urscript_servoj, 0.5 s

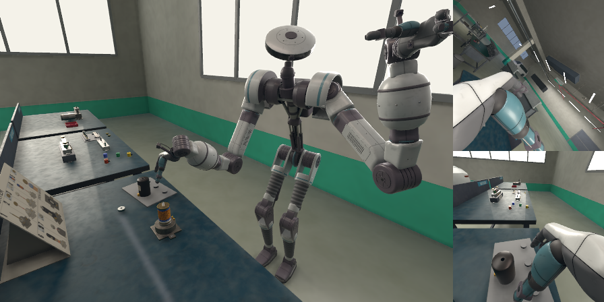R joints 43 5 -2 104 -44 -114 106, 692 -395 109, 41 -23 -88, -49 -87 0, 75, tips 21 -7 153, 21 122 154, 9 54 93. L joints 59 46 32 134 36 -89 97, 556 523 741, 94 -35 -2, -35 -93 -13, 119, tips 21 13 152, 30 -130 154, 6 -130 154. Torso joints 485. Base. Camera 1276 626 667, -69 -63 -35, -67 74 0
servoj([0.7460, 0.0954, -0.0351, 1.8152, -0.7688, -1.9939, 1.8559]) # right
rq_move(94) # right
set_thumb([0.021, -0.007, 0.153]) # right
set_index([0.021, 0.122, 0.154]) # right
set_middle([0.009, 0.054, 0.093]) # right
servoj([1.0363, 0.8050, 0.5619, 2.3361, 0.6233, -1.5497, 1.6876]) # left
rq_move(0) # left
set_thumb([0.021, 0.013, 0.152]) # left
set_index([0.030, -0.130, 0.154]) # left
set_middle([0.006, -0.130, 0.154]) # left
set_torso([0.485])
set_base([0.000, 0.000, 0.0000])

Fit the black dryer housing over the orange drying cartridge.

servoj([0.8382, 0.1032, -0.0038, 1.6357, -0.7255, -1.8984, 1.9069]) # right
rq_move(153) # right
set_thumb([0.022, 0.013, 0.153]) # right
set_index([0.021, 0.103, 0.154]) # right
set_middle([0.009, 0.054, 0.092]) # right
servoj([1.0355, 0.8046, 0.5632, 2.3358, 0.6239, -1.5493, 1.6867]) # left
set_base([0.000, 0.000, 0.0003])
